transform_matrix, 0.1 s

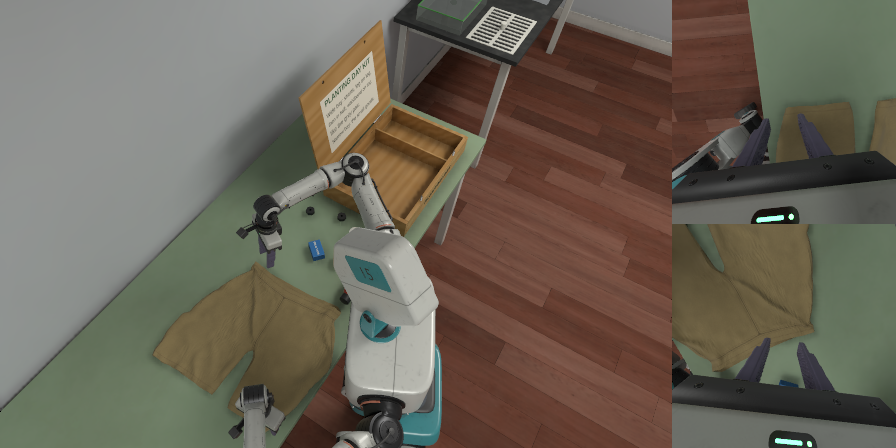R 447 -314 187, 10 4 -99, 56 -83 2, 50. L 362 183 75, 0 0 -100, 92 -38 0, 51. Base. Camera 118 539 1621, 7 -58 -81, -99 -12 0
right matrix: 0.821 0.562 0.099 0.447 0.561 -0.827 0.044 -0.314 0.107 0.019 -0.994 0.187; gripper: 0.050
left matrix: 0.383 0.924 0.001 0.362 0.924 -0.383 0.003 0.183 0.003 -0.001 -1.000 0.075; gripper: 0.051
base: 0.000 0.000 0.000

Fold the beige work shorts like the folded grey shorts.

right matrix: 0.798 0.595 0.095 0.442 0.594 -0.803 0.044 -0.310 0.103 0.021 -0.994 0.192
left matrix: 0.348 0.938 -0.004 0.361 0.938 -0.348 0.000 0.184 -0.002 -0.004 -1.000 0.068
